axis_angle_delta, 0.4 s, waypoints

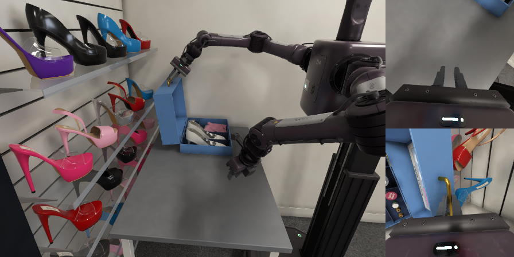R 776 -315 359, 64 6 -77, 76 7 64, 10. L 392 179 116, 30 -37 -88, -78 -63 0, 22. Base. Camera 436 890 629, 15 -90 -42, -98 -18 2

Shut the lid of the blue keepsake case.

right position: -1.6 -0.1 0.4; rotation: -0.79 -0.40 0.46 0.1; gripper: 0.7
left position: 0.0 0.0 0.0; rotation: 0.95 0.30 0.07 0.8
base: 0.0 0.0 0.0
